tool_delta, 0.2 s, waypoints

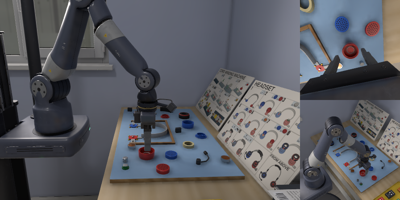R -8 336 701, -1 100 1, 6 1 -100, 70. Base. Camera 409, 0 25 97, 100 -1 0

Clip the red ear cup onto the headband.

R500501503500500500500 B500500500
